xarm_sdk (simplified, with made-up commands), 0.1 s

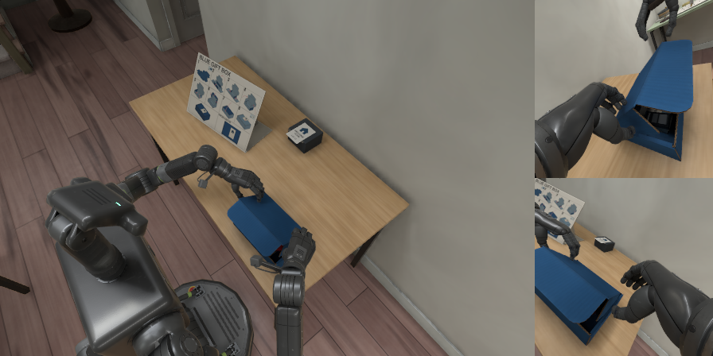R 433 -121 197, 17 40 -90, 88 36 32, 49, tips 15 15 124, 21 79 126, 4 79 125, -13 79 122, -27 82 109. L 445 123 130, 9 -34 -93, -66 69 -31, 45, tips 15 -18 124, 21 -79 125, 4 -76 125, -12 -72 122, -28 -74 109. Base. Camera 170 -376 1091, 33 46 -83, 81 -59 -1
right.set_servo_cartesian([432.6, -121.2, 197.3, 160.4, -17.0, 118.4])
right.set_gripper_position(438)
right.move_thumb(15.0, 14.5, 124.2)
right.move_index(20.7, 78.7, 125.7)
right.move_middle(4.0, 79.3, 125.4)
right.move_ring(-12.5, 79.5, 121.7)
right.move_little(-27.1, 81.9, 109.1)
left.set_servo_cartesian([444.7, 122.9, 130.1, -161.5, -9.6, -139.4])
left.set_gripper_position(396)
left.move_thumb(14.9, -18.2, 124.3)
left.move_index(21.1, -79.4, 125.4)
left.move_middle(4.2, -76.4, 125.1)
left.move_ring(-12.2, -72.0, 121.8)
left.move_little(-27.7, -74.0, 109.5)
base.move(0.0, 0.0, 0.0)

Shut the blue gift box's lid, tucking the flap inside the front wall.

right.set_servo_cartesian([418.9, -73.7, 202.4, 162.2, -10.1, 115.0])
right.move_thumb(14.9, 14.8, 124.5)
right.move_index(21.1, 78.6, 125.8)
right.move_middle(4.1, 79.1, 125.4)
right.move_ring(-12.5, 79.2, 121.7)
right.move_little(-27.3, 81.9, 109.4)
left.set_servo_cartesian([444.3, 126.1, 125.4, -162.0, -5.4, -147.7])
left.set_gripper_position(436)
left.move_thumb(14.9, -14.3, 124.3)
left.move_index(21.0, -78.9, 125.9)
left.move_middle(4.1, -79.4, 125.1)
left.move_ring(-12.2, -80.1, 121.8)
left.move_little(-27.7, -82.0, 109.5)
base.move(0.2, 0.2, 0.0)
